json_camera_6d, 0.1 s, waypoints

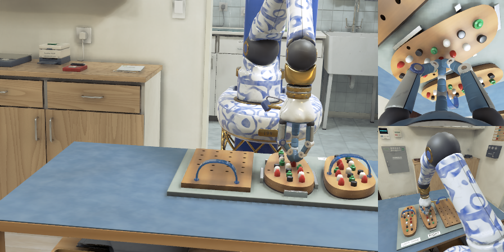R 262 74 1447, -3 97 23, 94 -6 35, 0, tips 0 -5 146, 6 4 147, -4 5 147. Base. Camera 1269, 3 -97 -24
{"arm": {"position": [0.262, 0.074, 1.447], "rotation": [-0.352, -0.223, 0.909, 0.935, -0.056, 0.349], "gripper": 0.000, "thumb": [0.000, -0.005, 0.146], "index": [0.006, 0.004, 0.147], "middle": [-0.004, 0.005, 0.147]}, "base": [0.000, 0.000, 0.000]}

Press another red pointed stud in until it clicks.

{"arm": {"position": [0.261, 0.061, 1.444], "rotation": [-0.343, -0.223, 0.912, 0.939, -0.053, 0.340], "gripper": 0.000, "thumb": [0.000, 0.001, 0.144], "index": [-0.002, -0.001, 0.142], "middle": [0.002, -0.001, 0.141]}, "base": [0.000, 0.000, 0.000]}
